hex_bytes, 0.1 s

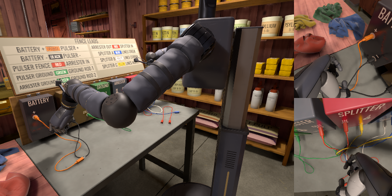R -12 277 1086, -4 48 -87, -13 87 48, 16, tips 17 25 106, 17 69 108, 7 43 74, -10 41 66, -22 39 59. L -381 361 679, -6 85 53, 65 -37 66, 17, tips 17 -25 107, 17 -69 107, 7 -44 74, -10 -40 66, -21 -39 59. Base. Camera 471, -1 31 95, 100 2 0

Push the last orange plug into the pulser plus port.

800800800800800800D2580080080080080080080080080080080080080080080073A7F87CD7EC79A98ED2C800800800800800800800800800800800800800800800800800800
